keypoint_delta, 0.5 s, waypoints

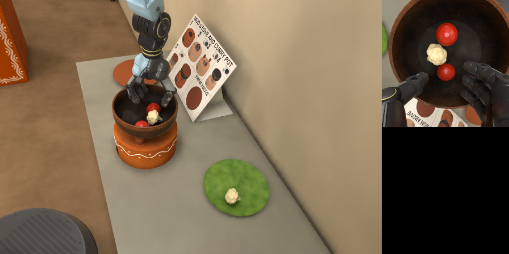R -69 705 794, 1 100 0, -93 0 37, 67, tips 0 -46 176, 30 44 178, 0 44 178, -30 44 178. Base. Camera 923, 6 73 68, 100 -9 0

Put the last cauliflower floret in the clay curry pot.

R555456450500500488500501511t500500500i500500500m500500500r500501500 B500500500
